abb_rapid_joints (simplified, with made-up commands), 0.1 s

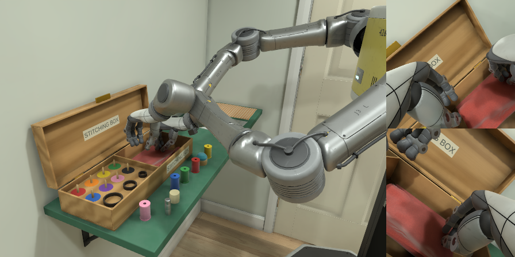R joints 80 22 -96 74 -153 69 -73, 747 -26 26, 32 -7 -94, 92 -21 33, 4, tips 17 41 134, 25 61 136, 6 61 136, -11 62 132. L joints 47 35 -46 92 36 -57 30, 763 115 107, 15 -8 -99, -87 45 -17, 21, tips 16 -32 134, 25 -69 136, 6 -70 135, -11 -70 131. Torso joints 740. Base. Camera 490 875 498, 14 -91 -39, -99 -17 3
T_ROB_R: MoveAbsJ [79.8,22.4,-95.6,73.7,-153.3,69.0,-73.1], v10, fine, tool0;
T_ROB_R: g_MoveTo 3.6;
T_ROB_R: Set_thumb [17.0,41.2,133.9];
T_ROB_R: Set_index [24.5,61.1,135.5];
T_ROB_R: Set_middle [6.5,60.9,135.7];
T_ROB_R: Set_ring [-11.2,62.1,131.5];
T_ROB_L: MoveAbsJ [46.8,34.9,-46.2,92.3,36.3,-56.5,29.7], v10, fine, tool0;
T_ROB_L: g_MoveTo 21.1;
T_ROB_L: Set_thumb [15.5,-32.1,134.3];
T_ROB_L: Set_index [25.1,-69.3,135.5];
T_ROB_L: Set_middle [6.4,-69.6,135.1];
T_ROB_L: Set_ring [-11.1,-70.0,131.5];
Set_torso [740.1];
Set_base [0.0,0.0,0.0];

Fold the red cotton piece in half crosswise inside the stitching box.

T_ROB_R: MoveAbsJ [79.7,22.3,-95.6,73.3,-153.3,68.6,-73.3], v20, fine, tool0;
T_ROB_R: g_MoveTo 6.3;
T_ROB_R: Set_thumb [17.0,38.2,135.0];
T_ROB_R: Set_index [24.6,61.3,135.6];
T_ROB_R: Set_middle [6.6,60.8,135.8];
T_ROB_R: Set_ring [-11.3,62.9,131.5];
T_ROB_L: MoveAbsJ [46.8,34.8,-46.3,92.2,36.3,-56.5,29.7], v10, fine, tool0;
T_ROB_L: g_MoveTo 21.3;
T_ROB_L: Set_thumb [15.9,-32.1,134.3];
T_ROB_L: Set_index [25.1,-68.9,135.5];
T_ROB_L: Set_middle [6.4,-69.7,135.0];
T_ROB_L: Set_ring [-11.1,-70.1,131.5];
